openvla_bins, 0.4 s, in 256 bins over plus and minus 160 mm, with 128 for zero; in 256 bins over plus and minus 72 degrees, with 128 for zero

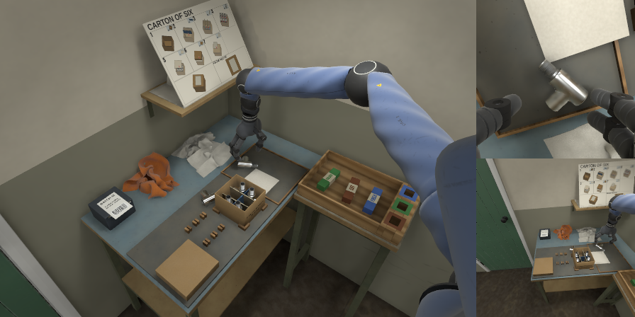R 43 -29 1389, -1 73 68, -87 33 -37, 83, tips 0 -54 176, 15 52 178, -15 52 178. Base. Camera 988, 0 -75 -67

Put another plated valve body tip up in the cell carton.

123 132 130 129 86 95 122 128 132 128 128 125 128 128 124 128 128 128 128
